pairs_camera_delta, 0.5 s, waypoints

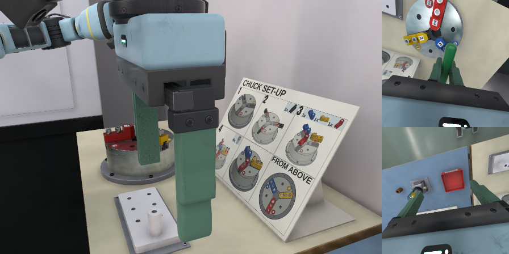R -20 41 242, 2 95 31, -36 -28 89, 110. L -154 -131 948, 3 95 30, -45 -26 86, 17. Base. Camera 413, -2 -95 -31

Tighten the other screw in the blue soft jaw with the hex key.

R: position x=+0 y=+0 z=+0 | L: position x=-1 y=-5 z=-2 rotation rx=-0.1 ry=-6.2 rz=-2.2 grip=-17 | base forward=+0 left=+0 turn_left=+0.0
